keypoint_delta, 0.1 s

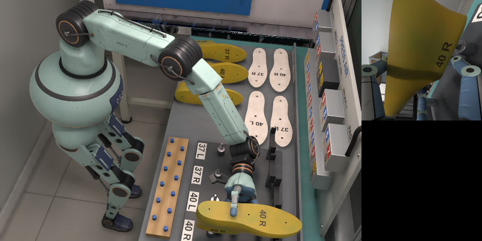R 159 1034 568, -17 7 -98, 26 97 2, 95, tips 0 -65 146, 50 32 148, -36 23 146. Base. Camera 1137, 0 74 68, 100 0 0

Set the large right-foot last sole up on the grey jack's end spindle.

R499504500506514501499485499t501531499i483472497m500478496 B500500500
